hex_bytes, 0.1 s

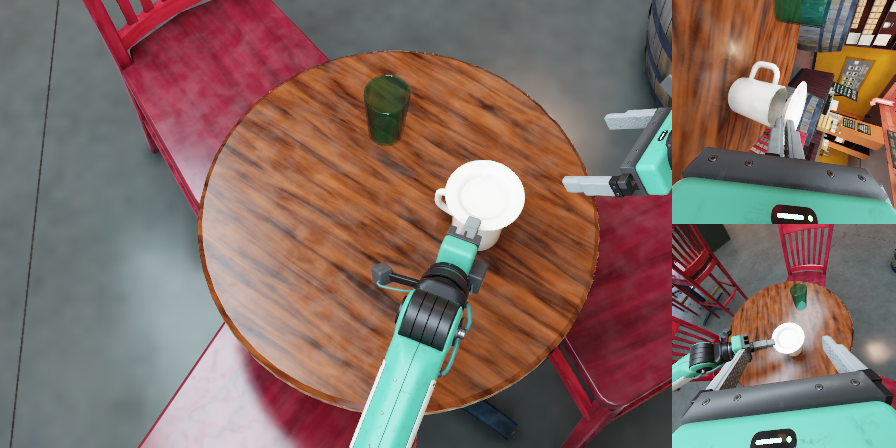R 304 1107 618, -66 66 36, 56 11 82, 110. L 165 1316 609, 36 41 84, 17 -91 37, 4. Camera 2180, -2 90 42, 100 3 0

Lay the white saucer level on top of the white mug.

8008008008008008000008017EC80B800800800FFF
